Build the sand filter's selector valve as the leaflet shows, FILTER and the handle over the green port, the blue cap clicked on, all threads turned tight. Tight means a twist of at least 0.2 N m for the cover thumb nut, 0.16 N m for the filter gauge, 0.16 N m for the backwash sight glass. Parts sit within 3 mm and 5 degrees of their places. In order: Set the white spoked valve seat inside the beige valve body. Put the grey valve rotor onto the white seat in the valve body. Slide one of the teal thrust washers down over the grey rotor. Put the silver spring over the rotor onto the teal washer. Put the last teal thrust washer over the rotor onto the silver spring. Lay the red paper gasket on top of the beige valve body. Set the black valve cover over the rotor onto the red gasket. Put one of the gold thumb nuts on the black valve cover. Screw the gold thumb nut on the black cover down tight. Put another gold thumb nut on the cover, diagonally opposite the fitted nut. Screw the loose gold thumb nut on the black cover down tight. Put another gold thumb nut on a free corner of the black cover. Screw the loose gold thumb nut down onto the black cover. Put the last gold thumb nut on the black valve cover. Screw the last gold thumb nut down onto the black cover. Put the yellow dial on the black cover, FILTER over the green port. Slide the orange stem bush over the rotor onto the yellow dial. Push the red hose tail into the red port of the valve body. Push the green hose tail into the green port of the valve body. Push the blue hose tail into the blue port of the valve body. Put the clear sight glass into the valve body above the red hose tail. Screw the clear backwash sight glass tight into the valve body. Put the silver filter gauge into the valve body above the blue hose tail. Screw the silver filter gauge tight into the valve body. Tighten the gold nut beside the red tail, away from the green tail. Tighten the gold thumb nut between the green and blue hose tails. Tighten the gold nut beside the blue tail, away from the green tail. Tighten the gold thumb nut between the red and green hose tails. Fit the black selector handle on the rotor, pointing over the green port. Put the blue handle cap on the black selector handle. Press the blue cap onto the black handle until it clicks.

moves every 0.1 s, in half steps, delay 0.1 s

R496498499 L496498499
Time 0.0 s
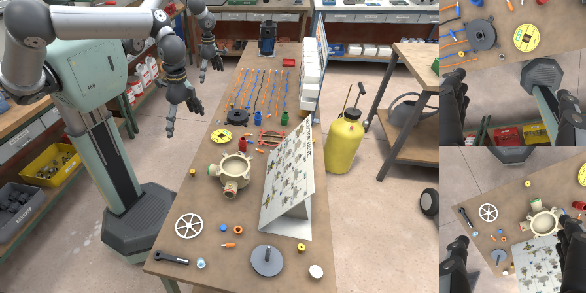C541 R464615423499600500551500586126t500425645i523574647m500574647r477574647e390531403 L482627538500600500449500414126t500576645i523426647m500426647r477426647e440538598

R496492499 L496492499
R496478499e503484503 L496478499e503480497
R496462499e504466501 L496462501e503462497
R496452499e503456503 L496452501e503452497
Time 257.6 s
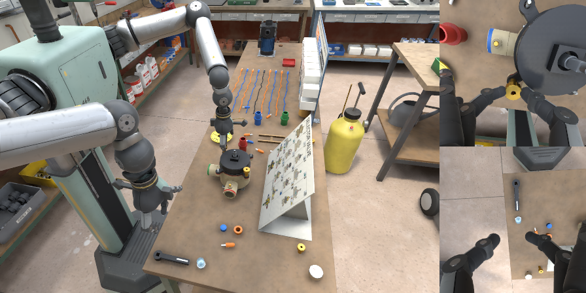C541 R452639345500600500522500597036t500472645i523599633m500526647r477601631e394547305 L495672456499600499474499403019t500520644i523411640m500483645r477418644e474556514

L496494501498620499500t500482493
L496494501498590499500t500491497m500513495
L495496503500542500500t500500499m500501500
L495496503t500501500m500499500
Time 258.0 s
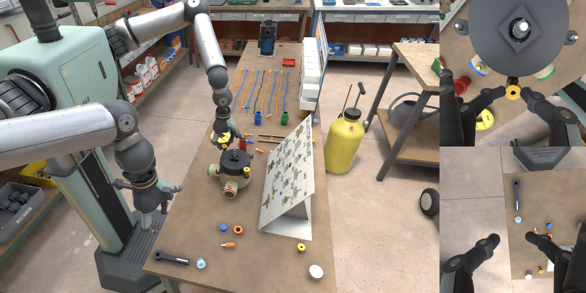C541 R452639345500600500522500597036t500472645i523599633m500526647r477601631e393547305 L495672456499600499412498452019t500520644i523411640m500483645r477418644e473551511

hold
Lt500501500m500500499
Lt500502500m500500499
Lt500503500m500499499
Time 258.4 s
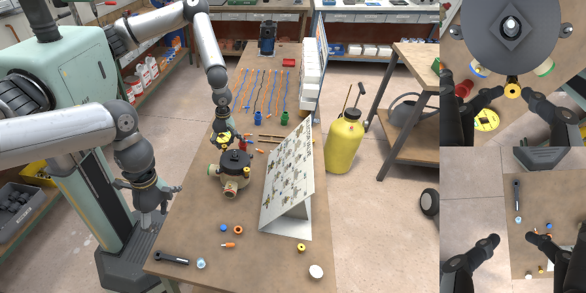C541 R452639345500600500522500597036t500472645i523599633m500526647r477601631e394547305 L495671456498600499410498457024t500521644i523411640m500480646r477418644e473550510

L498498499500472500500e503518511
L498498499500430500500t500501500e506544526
L499500502500402500500
L499500504500394500500
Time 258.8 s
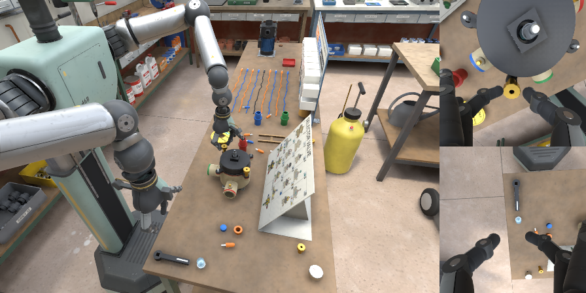C541 R452639345500600500522500597036t500472645i523599633m500526647r477601631e394547305 L495671455498600499429498429027t500524644i523411640m500478645r477418644e474555513

L498496501500392500500m500501500
L496494501502392501500t500501500i500495496m500499501r500492495
L496496501502394501500i500491493m500498501r500488493
L498498499500392500500t500502501i500490492m500497501r500485490
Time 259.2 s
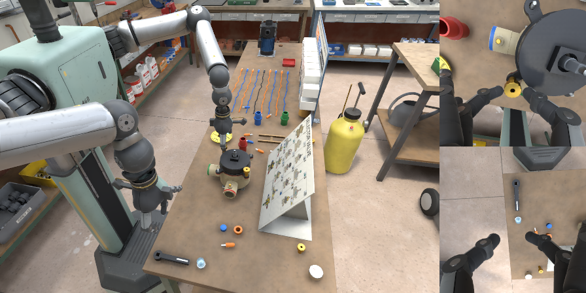C541 R452639345500600500522500597036t500472645i523599633m500526647r477601631e394547305 L495671456499600499502499400028t500524644i523410639m500478646r477415642e474561517

L498498501500392500500i500491492r500489492e501520504
L498498501499394502500i500494495r500492494
L498498501499392502500t500501500i500496496r500494495e501510498
L498502501502392501500i500497498r500495496
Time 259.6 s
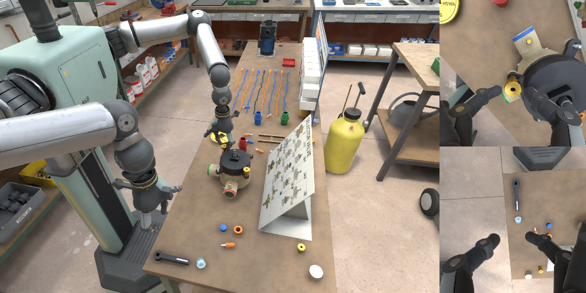C541 R452639345500600500522500597036t500472645i523599633m500526647r477601631e394547305 L495670456499600498573500432032t500526645i523400631m500476646r477401633e474565519

L498502499502392501500
L498504499500392500500
L498502501500392500500e501518504
L499500502500392500500
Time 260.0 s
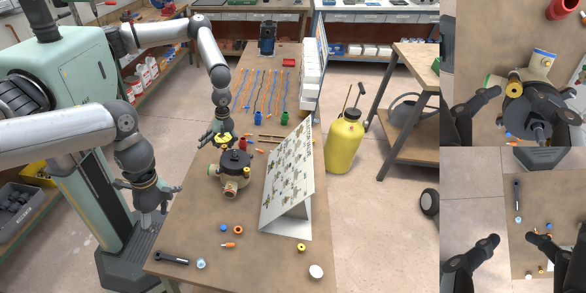C541 R452639345500600500522500597036t500472645i523599633m500526647r477601631e394547305 L495671455499600499600501506032t500526645i523397629m500476646r477398630e474570520

L498498501499394502500t500497500m500503500
L498498501501392502500t500495500m500504500e503510497
Re504504501 L498498499502392501500e502496492
L498498499500394500500t500501500m500504500
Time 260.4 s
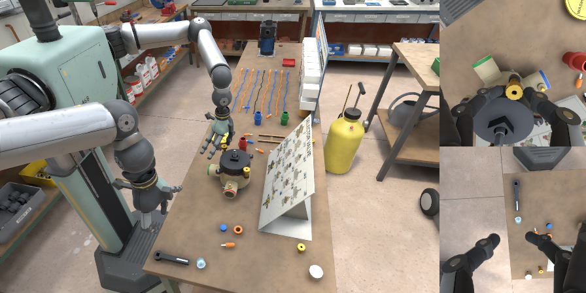C541 R452639345500600500522500597036t500472645i523599633m500526647r477601631e394547305 L495671456499600499566502575028t500524645i523397629m500479646r477398630e474573521

L496498501500420500500t500498499m500503499
L498498501500462500500t500491497i500502502m500512496r500501501
L498498499500522500500t500482494i500505504m500523490r500504504
L498500501500578500500t500478492i500508506m500527487r500508506e504480491
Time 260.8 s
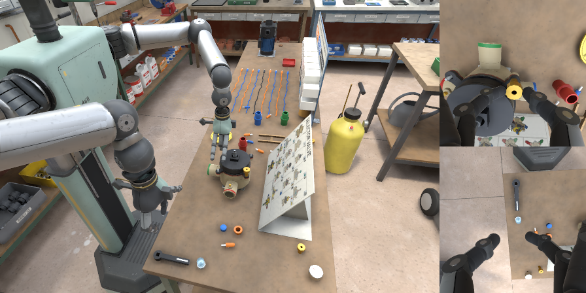C541 R452639345500600500522500597036t500472645i523599633m500526647r477601631e394547305 L495671456499600499527502596021t500522644i523398630m500484645r477399630e474574521

L498498501498610499500i500507506r500508506
L498498501498618499500t500479492i500506505m500526488r500506505
L498498499498622499500i500507505r500507504
L498498499499620498500r500507504e502476484
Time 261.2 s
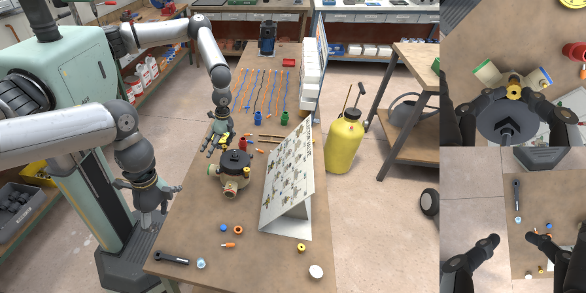C541 R452639345500600500522500597036t500472645i523599633m500526647r477601631e394547305 L495671456498600499588502548019t500521644i523406636m500484645r477406637e474570521

L498498499499620498500m500527487r500506504
L498498499498620499500i500505503r500507504e501488488
L497498497498618499500i500505503r500507504
L496498499499618498500
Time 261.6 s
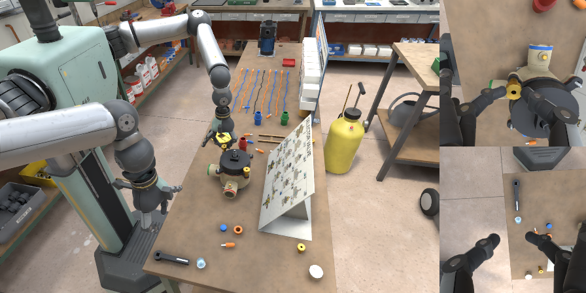C541 R452639345500600500522500597036t500472645i523599633m500526647r477601631e394547305 L495671456498600499592501462019t500520644i523413641m500484645r477415642e474565519

L496498499499620498500
L496498499500620500500i500503501r500503501e502472478
L496498499500620500500
L496498499498620499500
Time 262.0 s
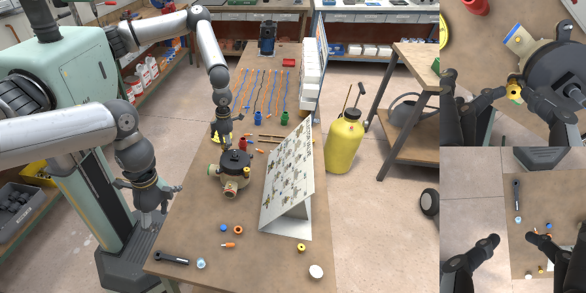C541 R452639345500600500522500597036t500472645i523599633m500526647r477601631e394547305 L495671456498600499529500404019t500520644i523417643m500484645r477420644e474560517

L496498499498620499500t500481492i500504502r500502501
L496496499498620499500
L496498501498620499500
L496498501498620499500t500482493i500502501m500527487e498470475
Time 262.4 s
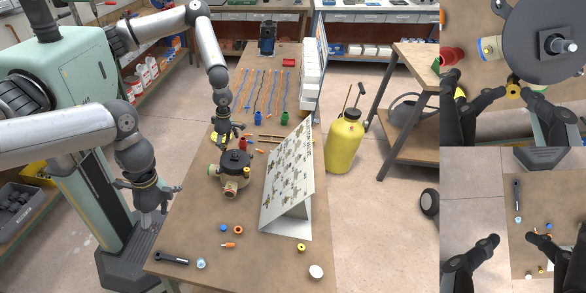C541 R452639345500600500522500597036t500472645i523599633m500526647r477601631e393547305 L495671456498600499444498417019t500520644i523421645m500484645r477422645e474555513

L496496501498590499500t500491497i500500499m500514495
L496498501500542500500t500501500i500499499m500501500r500499500
L496498501500512500500m500499500
Lt500501500
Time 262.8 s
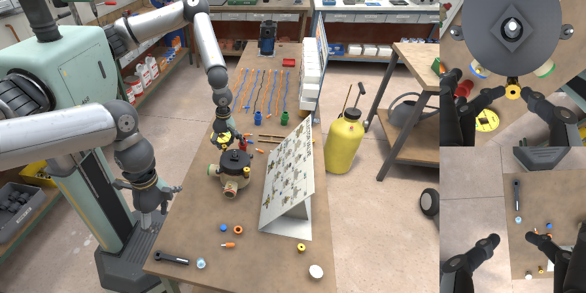C541 R452639345500600500522500597036t500472645i523599633m500526647r477601631e394547305 L495671455499600499410498457021t500521644i523421644m500482646r477422645e473550510

Lt500501500i500499500
Lt500502500m500500499
Lt500504500m500498499
Lt500503500
L498498501500492500500m500498500
L498498501500454500500m500499500e504530517
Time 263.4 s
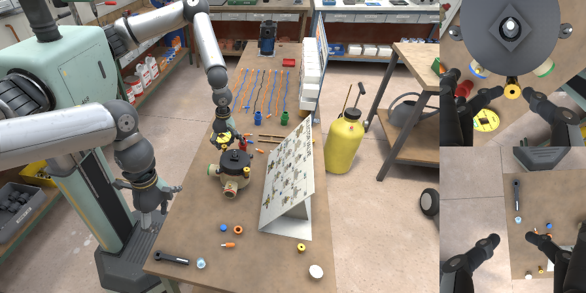C541 R452639345500600500522500597036t500472645i523599633m500526647r477601631e394547305 L495671455498600499410498457027t500524645i523420644m500479645r477421645e473550510

L499498502500416500500t500501500i500490494m500498501r500489494
L499500504500396500500i500487493r500488493
L497496503500392500500i500488493r500489493
L497496503502394501500t500501500i500489493r500489492
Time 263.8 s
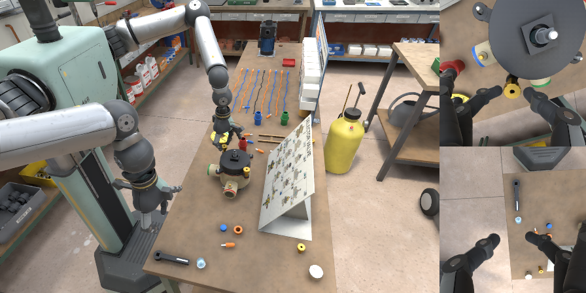C541 R452639345500600500522500597036t500472645i523599633m500526647r477601631e394547305 L495671456499600498443498418030t500525645i523413641m500477646r477414642e474556514

L496494501502392501500i500492493m500499500r500489492
L498496499500392500500i500492493
L498498499500392500500r500493495
L498500501499392502500i500493494r500496496e501520502
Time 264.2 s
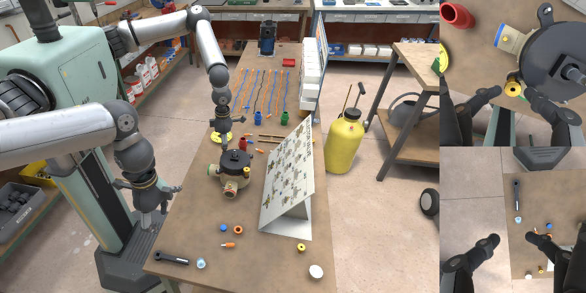C541 R452639345500600500522500597036t500472645i523599633m500526647r477601631e394547305 L495670456499600499520499402032t500526645i523403634m500476646r477402633e474562518

L498500501499392502500
L498500501502392501500r500499499e501514502
L498500501502394501500i500498498
L498502499500392500500r500498498e501518498
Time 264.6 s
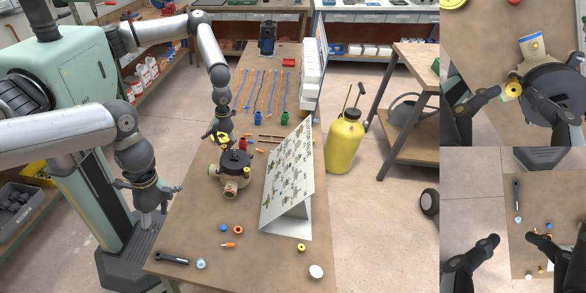C541 R452639345500600500522500597036t500472645i523599633m500526647r477601631e394547305 L495671456499600499584500446032t500526645i523397629m500476646r477401632e474565519

L498504499500392500500r500496497
L498500499500392500500
L498500501501392502500t500499500m500501500r500497497
L498498501501392502500t500496500m500504500e501516498
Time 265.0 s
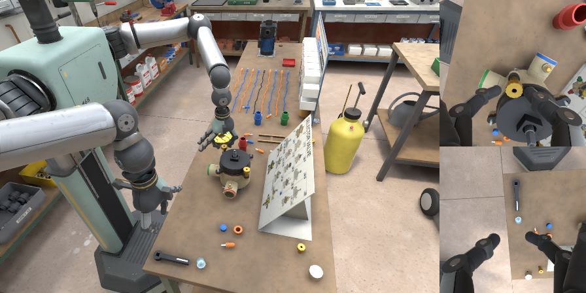C541 R452639345500600500522500597036t500472645i523599633m500526647r477601631e393547305 L495671455499600498597501523032t500526645i523397629m500476646r477399630e474570521

L498498501500392500500
L498498499500392500500t500496500m500504500e502498499
L498500501502400501500t500501500m500504500
L498498499500436500500t500498499i500501501m500503499r500501501
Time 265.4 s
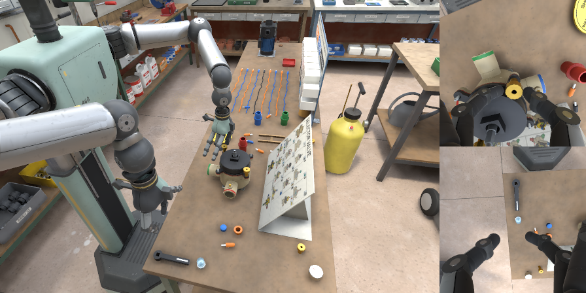C541 R452639345500600500522500597036t500472645i523599633m500526647r477601631e394547305 L495671456499600499551502586026t500523645i523397629m500479646r477397629e474572521

L498500501500482500500t500491497i500505504m500512496r500504504
L498498501500542500500t500483494i500506505m500521491r500506505
L498498501498586499500t500480492i500506505m500527487r500506505e502478492
L498498501498606499500i500506505r500506505
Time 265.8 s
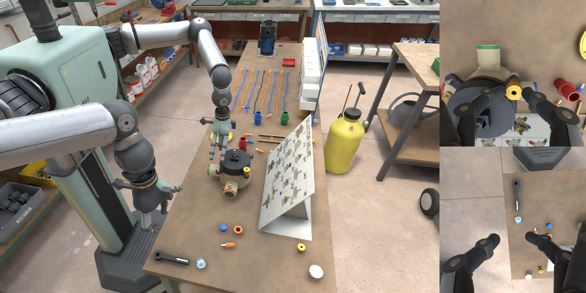C541 R452639345500600500522500597036t500472645i523599633m500526647r477601631e394547305 L495671456499600499537501593020t500522644i523401632m500484645r477400632e474572521

L498496501499608498500t500480492i500506505m500527487r500506505
L498496499499608498500i500507505r500507505
L498496499500606500500i500507505m500526487
L498496499500608500500t500480492
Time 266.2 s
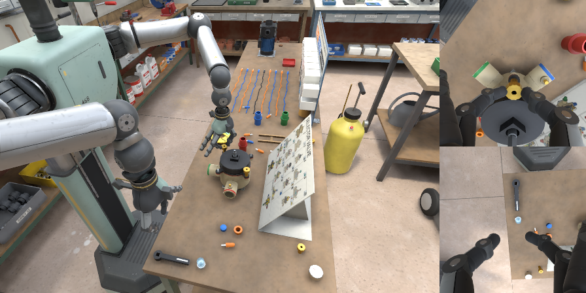C541 R452639345500600500522500597036t500472645i523599633m500526647r477601631e394547305 L495671456499600499592502538019t500521644i523407637m500484645r477407637e474568520

L498496499498608499500i500504503r500505503
L498496499499608498500
L496496499499606498500i500501500r500505503
L496496499498608499500i500499499r500504502
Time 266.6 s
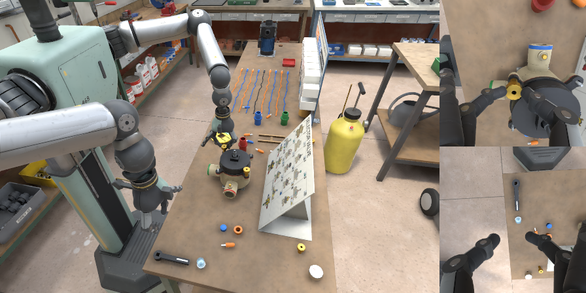C541 R452639345500600500522500597036t500472645i523599633m500526647r477601631e394547305 L495672456499600499592501460019t500521644i523413641m500484645r477413641e474564519

L496496499498610499500e500476484
L497496497500608500500r500503501
L496496499500608500500m500527487r500503501
L496496499498608499500
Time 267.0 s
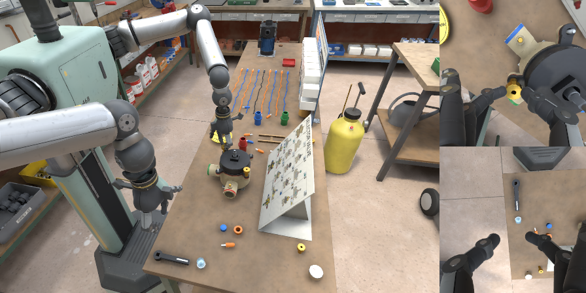C541 R452639345500600500522500597036t500472645i523599633m500526647r477601631e394547305 L495672456499600499535499406019t500520644i523416643m500484645r477417643e474559516

L494496498498608499500r500504502e501498496
L494496498498608499500e502508501
L494498500498602499500t500486495i500496498m500522490r500502501
L496498501500564500500t500495498i500499499m500508497r500499499
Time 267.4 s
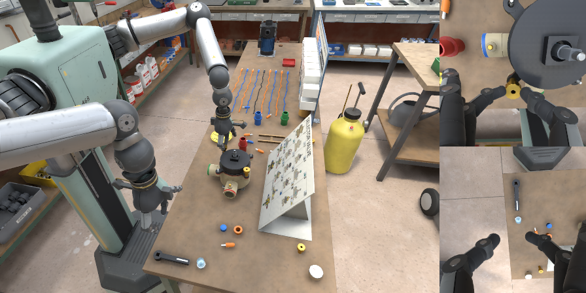C541 R452639345500600500522500597036t500472645i523599633m500526647r477601631e394547305 L495671456499600499457498410018t500520644i523416643m500483646r477421645e474558515

L496496501500524500500t500501500i500501500m500501500r500498499
Lt500501500i500501501m500500499
L495498503t500502500m500500499
L495500503500500500500
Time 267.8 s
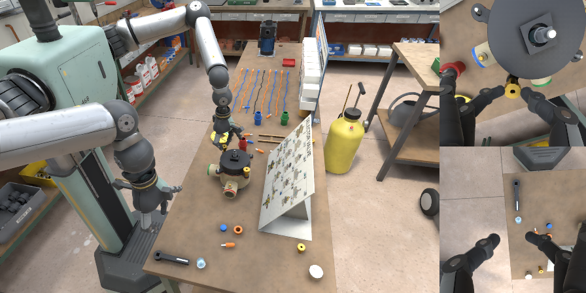C541 R452639345500600500522500597036t500472645i523599633m500526647r477601631e394547305 L495671456499600499433498426022t500521644i523416643m500481646r477420644e474556515

L498500501t500504500i500498499m500497500r500496498
L498498501500492500500i500497498m500497500
L498498499500456500500t500502500m500496500
L500498500500416500500t500501500i500496497m500498500r500494497
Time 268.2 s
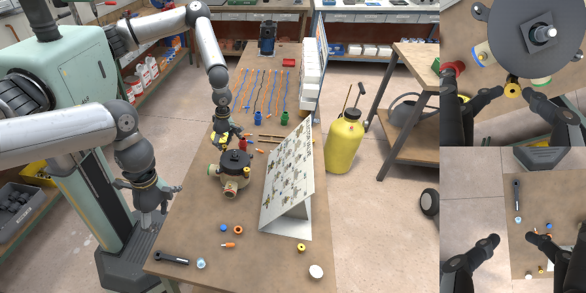C541 R452639345500600500522500597036t500472645i523599633m500526647r477601631e394547305 L495671456499600499435498424027t500523644i523413642m500479646r477417643e474557515

L499496502500396500500t500501501i500494496r500488493
L499496504502392501500i500488491m500499501r500487491e501516504
L498496501502392501500t500502501i500489492r500490492
L496496499500392500500i500493494r500493494
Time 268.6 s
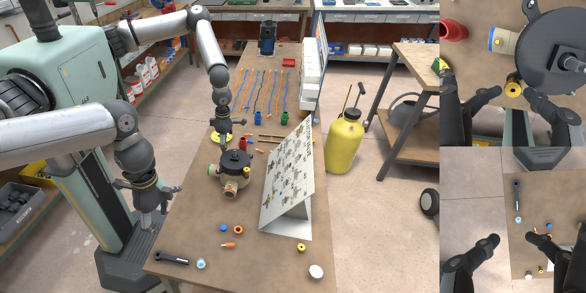C541 R452639345500600500522500597036t500472645i523599633m500526647r477601631e394547305 L495671456499600499499499400031t500525645i523411640m500477646r477406636e474561517

L496498501500392500500i500489491r500491493
L498500501499392502500
L499500502499394502500i500492493r500496497
L499502502502392501500r500498498e502520501
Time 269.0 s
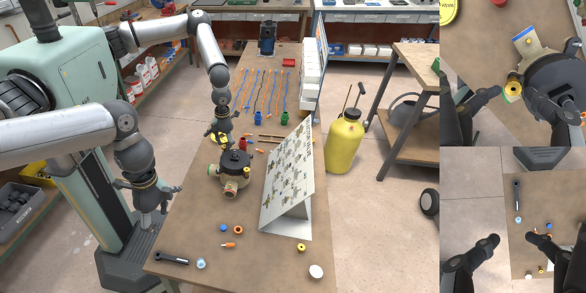C541 R452639345500600500522500597036t500472645i523599633m500526647r477601631e394547305 L495671456499600498571500430032t500526645i523403634m500476647r477399631e474566520

L498502501502394501500i500496496
L496504499500394500500i500496496
L498502499500392500500i500496496
L498500501501392502500t500498500m500502500e501518498
